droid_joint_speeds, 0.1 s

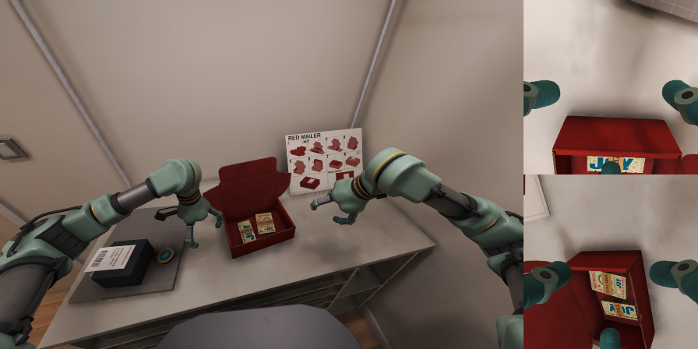R joints 60 58 -47 133 108 -114 -50, 460 -244 220, 43 17 -89, -82 49 -30, 69, tips 0 -42 146, 36 21 147, -37 21 147. L joints 68 35 -67 107 123 -131 -17, 475 162 128, 0 0 -100, 67 75 0, 88, tips 0 52 147, 45 -26 146, -45 -26 147. Torso joints 435. Base. Camera 113 -8 634, 79 -7 -61, -9 -100 0

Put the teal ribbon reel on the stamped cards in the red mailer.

[0.00, 0.00, 0.00, 0.00, 0.00, 0.00, 0.00, 0.52, 0.000, 0.000, 0.000, 0.000, 0.000, 0.000, 0.000, 0.000, 0.000, -0.34, 0.64, 0.46, 0.07, 0.02, 0.02, -0.97, 0.38, 0.000, 0.000, 0.000, 0.000, 0.000, 0.000, 0.000, 0.000, 0.000, 0.000, 0.000, 0.000, 0.00]
